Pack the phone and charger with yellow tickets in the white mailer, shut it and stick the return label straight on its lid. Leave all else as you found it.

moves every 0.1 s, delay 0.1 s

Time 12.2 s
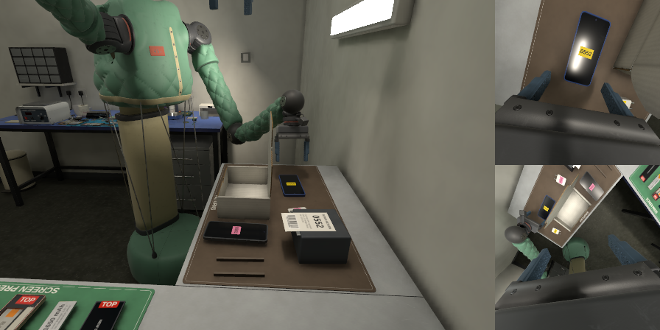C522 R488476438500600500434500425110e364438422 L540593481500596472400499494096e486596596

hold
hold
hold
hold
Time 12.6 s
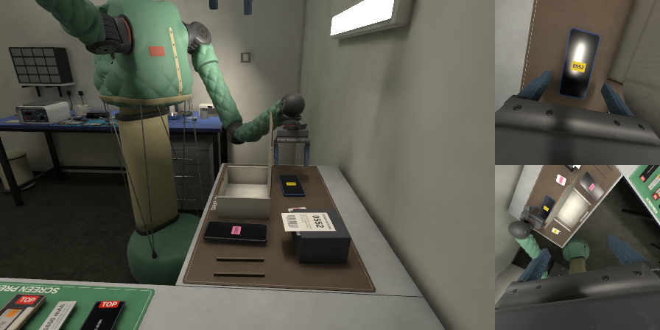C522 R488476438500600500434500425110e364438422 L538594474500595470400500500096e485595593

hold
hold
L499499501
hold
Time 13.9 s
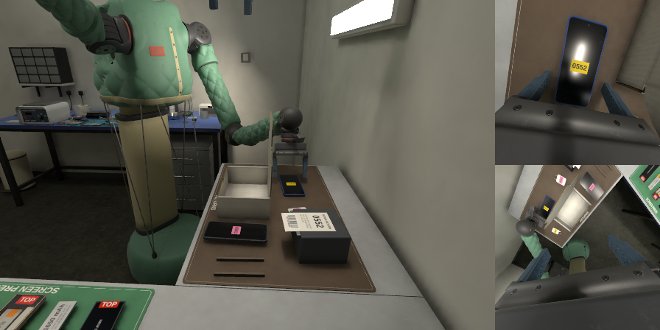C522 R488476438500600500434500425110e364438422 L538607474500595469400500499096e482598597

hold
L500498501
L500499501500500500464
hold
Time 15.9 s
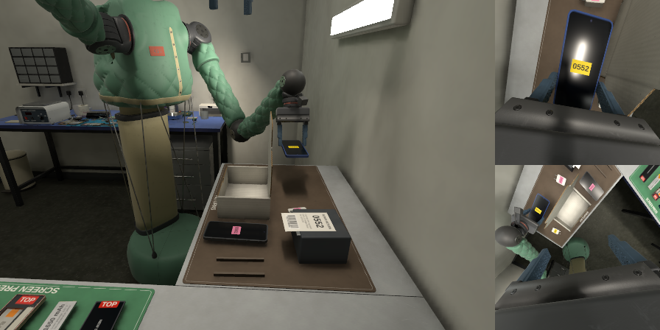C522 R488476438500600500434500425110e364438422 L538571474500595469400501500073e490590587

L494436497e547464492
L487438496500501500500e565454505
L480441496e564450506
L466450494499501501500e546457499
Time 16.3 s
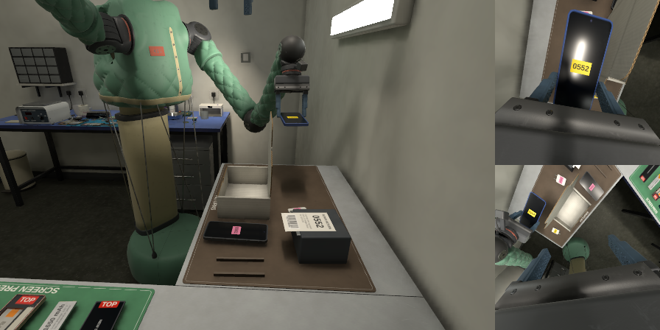C522 R488476438500600500434500425110e364438422 L534546472501595470400501501073e507576583

L453462491499501501500e530465494
L443479487e525468496
L441496485500501501500e526468500
L446517485499502501500e527470505
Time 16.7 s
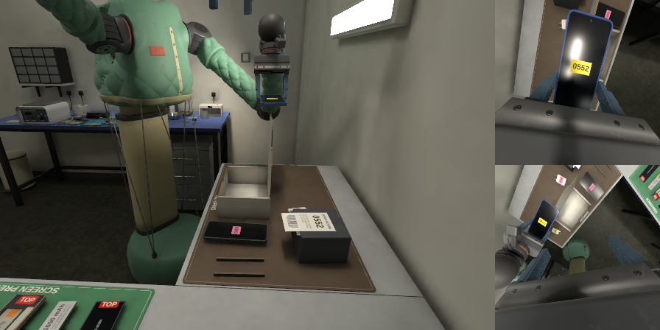C522 R488476438500600500434500425110e363438422 L514533467501595469400501502073e523560582

L453533484e524473507
L466546485e508492504
L476554484500501501500e492511499
L485560484e483523500
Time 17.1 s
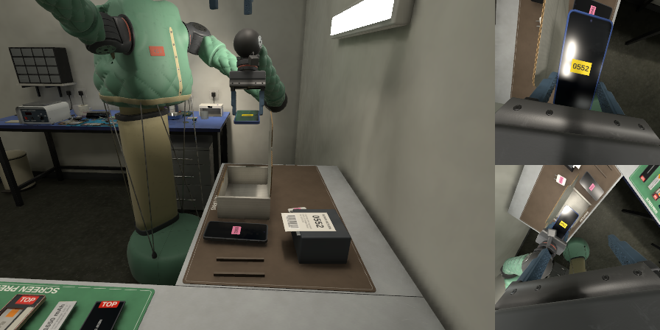C522 R489476438500600500434500425110e364438422 L497548460500595469400501504073e531550585

L492559484e483523501
L496561486499501500500
L500559487
L502552490499501500500
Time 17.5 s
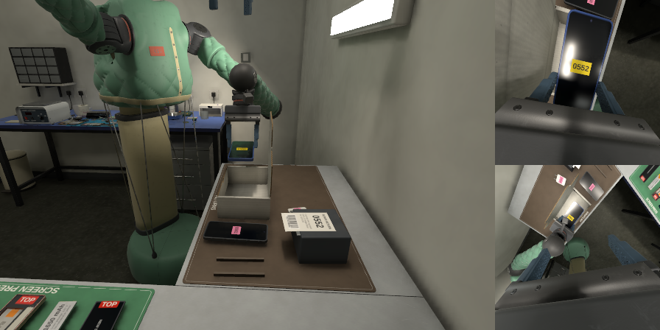C522 R488476438500600500434500425110e364438422 L494573453499595470400501505073e525559586

L503540493
L502522497
hold
L500498501
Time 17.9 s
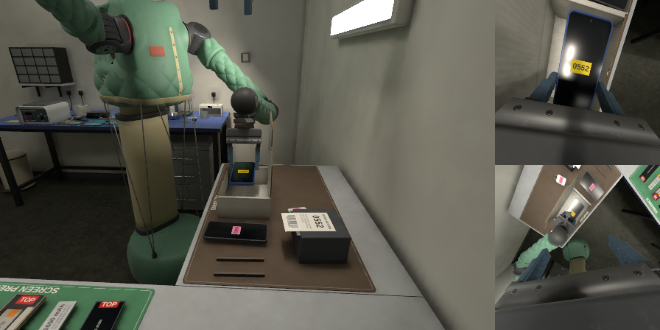C522 R489476438500600500434500425110e364438422 L495587450499595469400501506073e521565587

hold
hold
hold
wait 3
L500513502
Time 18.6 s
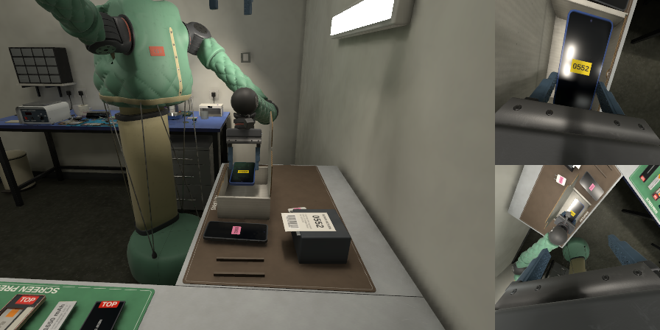C522 R488476438500600500434500425110e364438422 L495587450499595469400501506073e521565587

L500528502
L500538502
L500537501
L499534502
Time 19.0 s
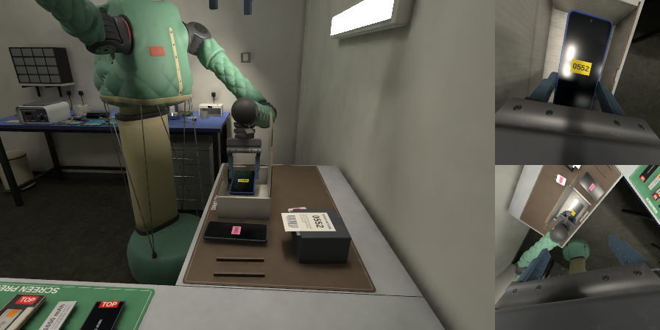C522 R488476438500600500434500425110e364438422 L495597450499595469400500505073e519568589

L499526502500500500511
L500513501
L500504501
hold
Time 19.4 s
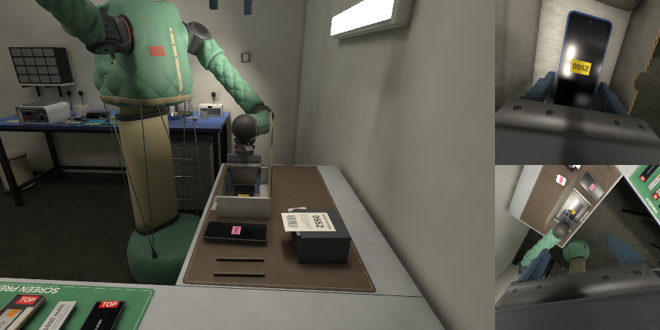C522 R488476438500600500434500425110e364438422 L495609450499595469400500506084e516572591

hold
hold
R502513509500497499460 L500483502
R504530517499494497460 L500466502499500500460e508488493
R506546524498491496466 L500454506497500501460
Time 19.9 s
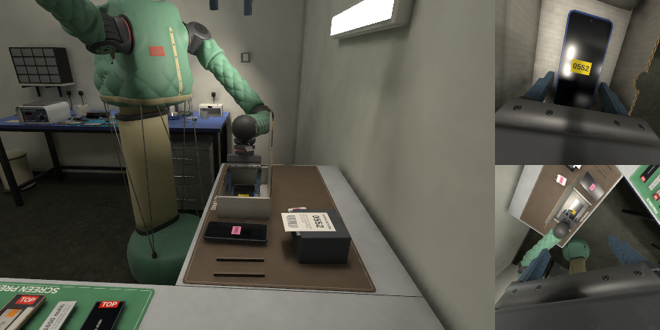C522 R489478439501600500436501424102e364439421 L495607450499595469400500506084e517572591

R507554529498489495500e509525494 L499451513495500501460
R507558532499488495500e510527494 L499456529493501500475
R507559533499487495500e511529494 L499460545491500500500
R508558533498487495500e514530495 L501464554491500501500
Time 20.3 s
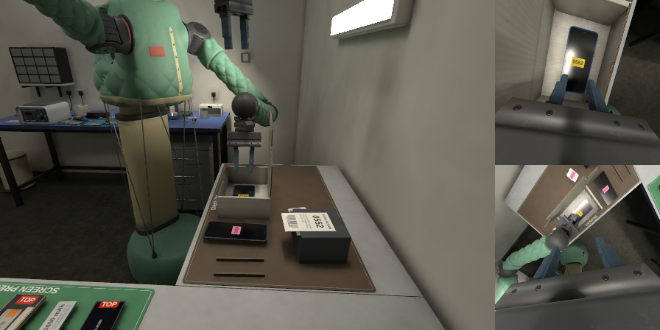C522 R492500449507600498448502415068e365448419 L495589455498593463400500506036e523568596

R508559533498486494500e515530496 L502466557491500501500
R508557531499486494500e514532496 L507471555491500501500
R507558530499485494500e516533497 L513474554490500501500
R508560531498486494500e518533498 L525476550489500501500
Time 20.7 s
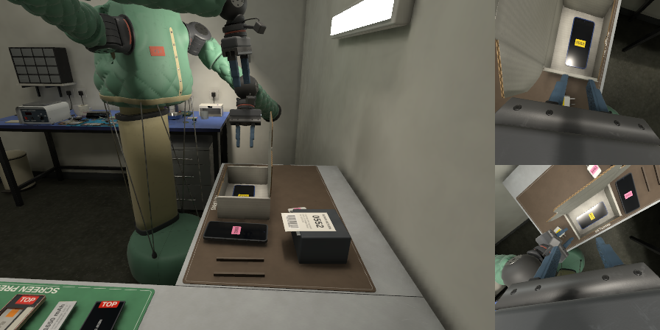C522 R495525462515599498466504406068e369459417 L497575478498587451400500506036e529570619

R508559532498486494500e521533500 L536477546488500501500
R508559531499488494500e521535501 L545477540489501501500
R507558530499489495500e521536502 L546477534490501501500
R507559529499490496500e525535504 L538478529491500500500
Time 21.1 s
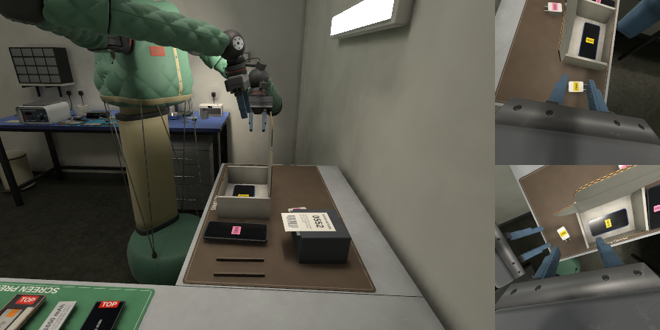C522 R498551475524597500485503401068e376471417 L510565497496578437400500506036e534567647

R506560528499490496500 L527482524492500500500
R506560528499490495500 L514488514495500500500
R504559526498491495500
R504551522498490495500 L499498499
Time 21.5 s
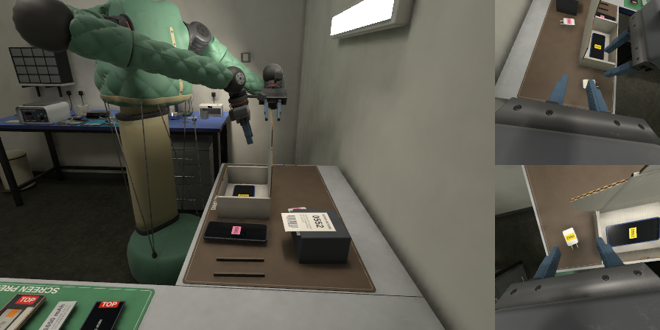C522 R502576487529596502500502400068e385486419 L523558507496571429400500506036e536562664

R502540515499490496500
R501522509e509513504
R499507503500498499500
hold
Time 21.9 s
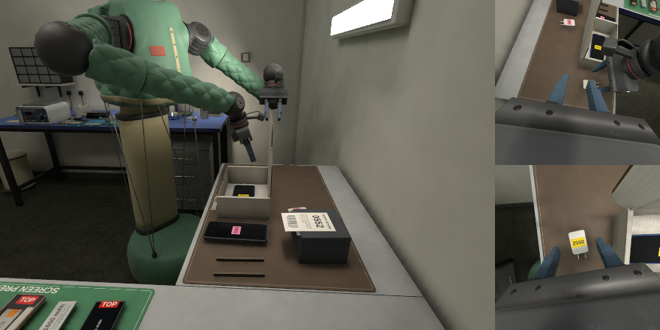C522 R503594494533594505513500401068e390497421 L523558506496571429400500506036e536562664

hold
R499498500
hold
R499498500 L498499499
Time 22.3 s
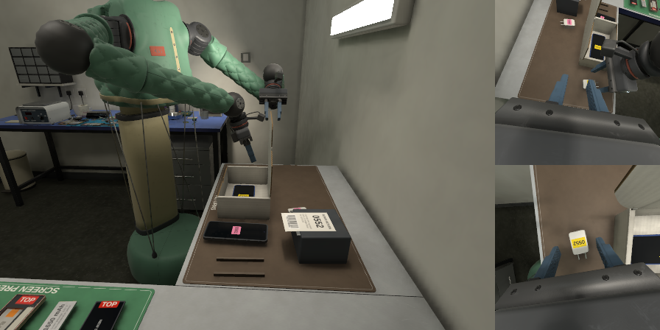C522 R503593494534594505513500401068e390496421 L523558507496571429400500506036e536562664

R498497500 L497499499
L497499499
hold
hold
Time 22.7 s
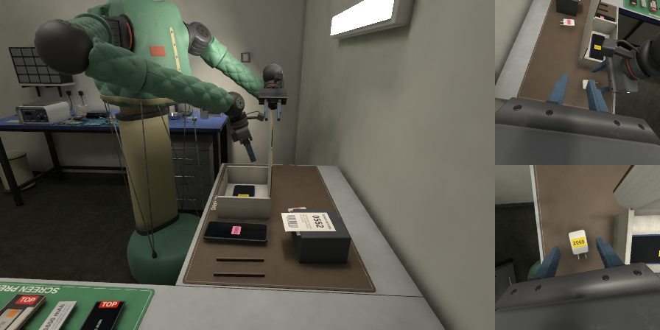C522 R503593494534594505513500401068e390496421 L523558506496571429400500506036e536562663

R498509500
R498520500
R498526500500499499500 L499499500
R499524501
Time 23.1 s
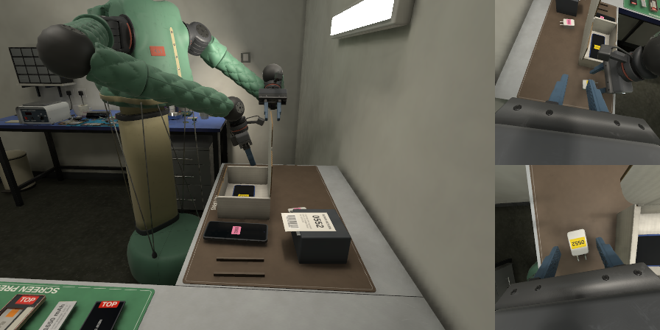C522 R503598494534594505513500401068e390498421 L523559506496571429400500506036e536562663

R499520501
R499516501
R498509500
R498502500
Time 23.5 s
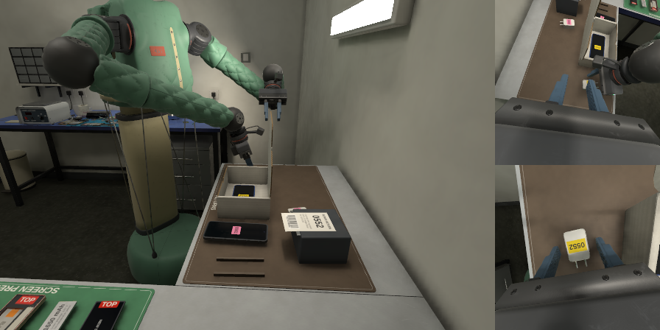C522 R503607494534594505514500401068e391504423 L523559506496571429400500506036e536562663

hold
R499499501500500500460
R499499500500500500460
R499499500500500500460
R499498500500500500477
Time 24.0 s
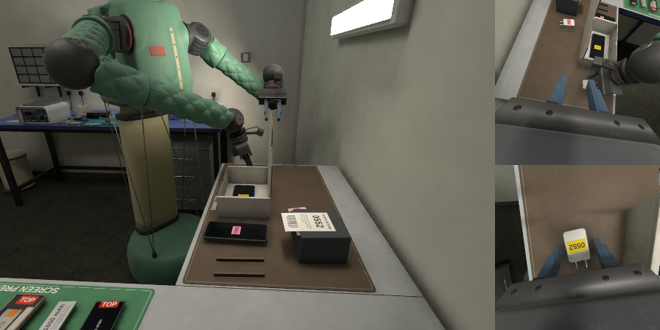C522 R503607494534594505514500401049e391505423 L523559506496571429400500506036e536562663

hold
hold
R498499500
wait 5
R499498501
hold
hold
hold
R498487500499501500500
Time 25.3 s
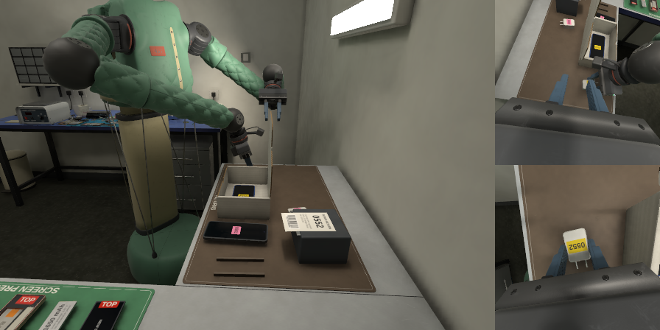C522 R503607494534594505514500401039e391505423 L523559506496571429400500506036e536562663

R498474499499504500500
R496463493500514500500
R494459485500524500500
R491460476500529500500
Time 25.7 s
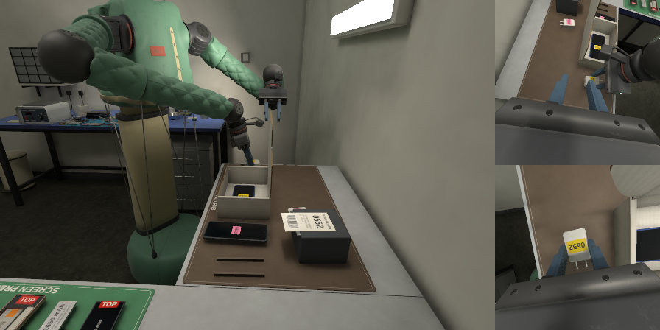C522 R502596492534594500500500400039e389501421 L523559506496571429400500506036e536562663

R490462470500531500500e486487494
R489466465500532500500e487487495
R491471463500532500500
R492477463500531500500
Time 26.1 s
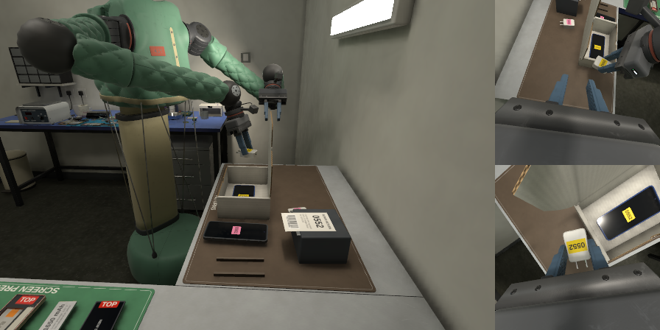C522 R499582479531594485457500410039e383495419 L523559506496571429400500506036e536562663

R493481462500531500500
R494486461499531500500
R495491461499531500500
R496498460499531500500
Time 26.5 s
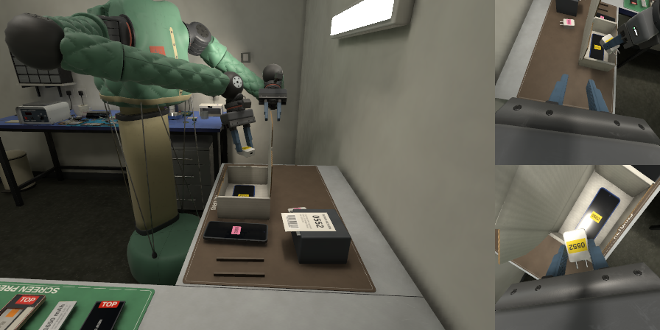C522 R496575463521594473422500437039e378493418 L523559506496571429400500506036e536562663

R496504460500531500500
R496512460500531500500
R497518463500530500500e508512503
R497519472499528500500
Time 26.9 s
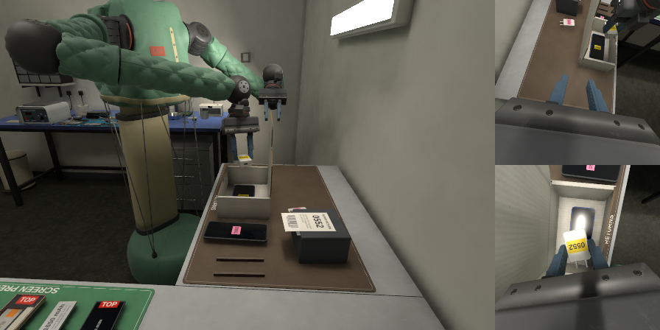C522 R495579446507594467403500477039e377496418 L523559506496571429400500506036e536562663

R498516481499525500500
R498509492499515500500
hold
hold
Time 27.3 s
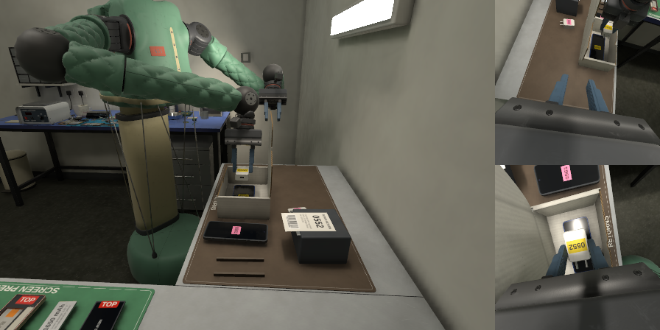C522 R495585439497594465400499506039e380500419 L523559506496571429400500506036e536562663

hold
R499512501
R499526502501499499500
R499535502
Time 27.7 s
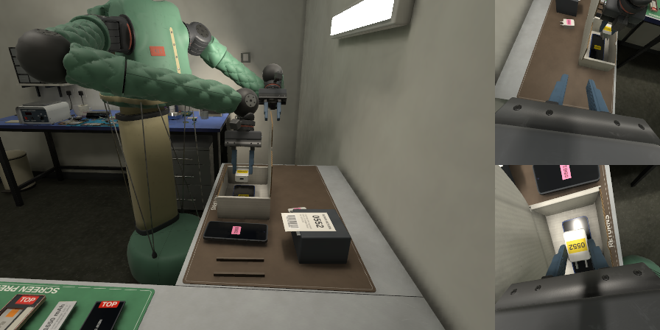C522 R494588440497594466400499506039e380501419 L522558506496571429400500506036e536562663

R500533500
R499529500
R498523500499500500513
R498512501
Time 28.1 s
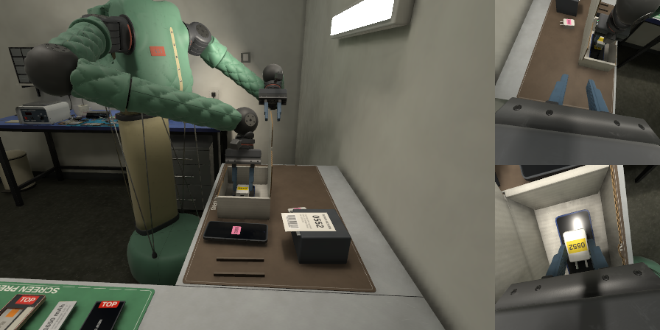C522 R495602440498594466400500505039e381508421 L523559506496571429400500506036e536562663

hold
R500498501
hold
hold
R499482500 L496498490
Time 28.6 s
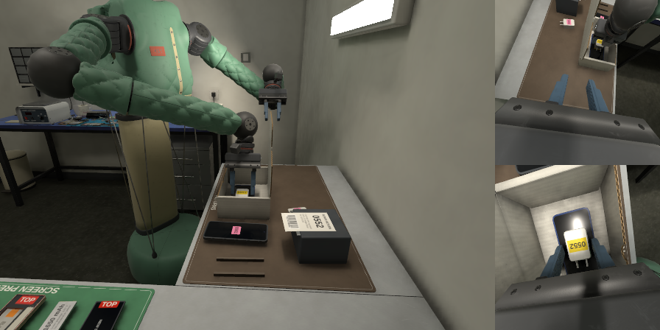C522 R495604440498594465400500505052e382510421 L523559506496571429400500506036e536562663

R499465499501500500484 L493498479
R498449495504500499500 L489499466
R495445490508500500500 L487501460
R494441481510501499500 L488503464
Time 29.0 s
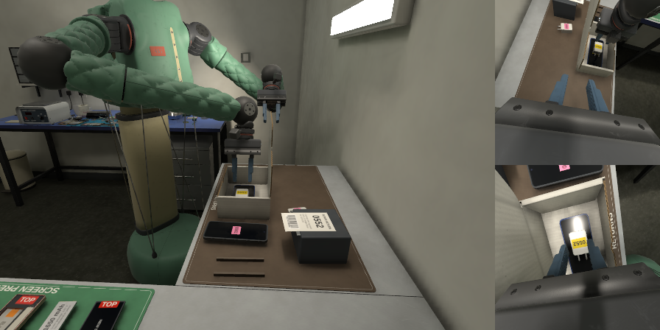C522 R494590439499595469400500505036e379505419 L520559496495571429400500506036e535564654

R494443473511500500500e484476494 L493505474
R497445466511500500500 L497505487
R502448465511500499500
R510453463512500499500
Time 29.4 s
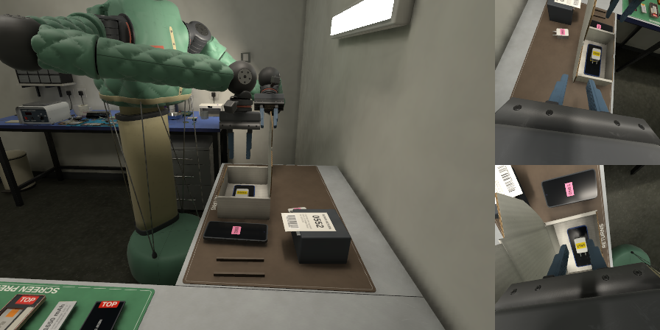C522 R493567426499599484400500505036e370494416 L517561486496571429400500506036e534567643

R519458461513500499500 L500498502
R532470461516500499500
R540486465518500499500
R539503478518500499500
